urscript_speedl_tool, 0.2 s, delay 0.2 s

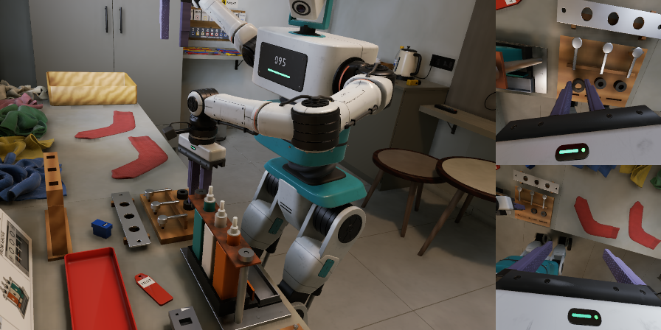R -201 168 1260, 0 100 0, -54 0 84, 128. L -73 514 920, 0 100 0, -67 0 74, 31. Base. Camera 1362, 4 40 92, 99 -10 0

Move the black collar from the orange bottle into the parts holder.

speedl(in_tool([0.000, 0.000, 0.000, 0.00, 0.00, 0.00]), a=5) # right
rq_move(0) # right
speedl(in_tool([-0.002, 0.000, 0.044, 0.00, 0.00, 0.00]), a=5) # left
rq_move(254) # left
set_base([0.000, 0.000, 0.00])
